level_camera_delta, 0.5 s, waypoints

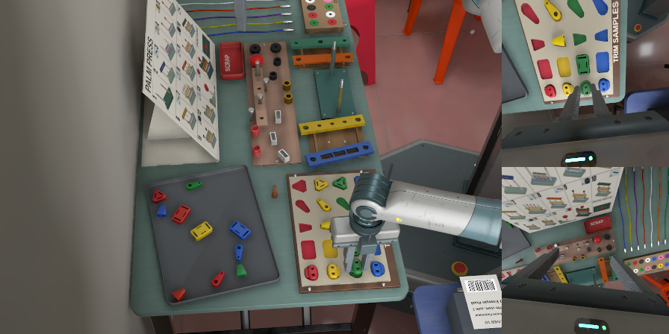R -16 1052 1277, 0 100 0, 32 0 95, 128. L 205 1269 693, 0 100 1, 100 0 9, 26. Camera 2029, -1 80 60, 100 2 0

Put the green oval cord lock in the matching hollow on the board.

R500500500500500500500 L501506500500501500496
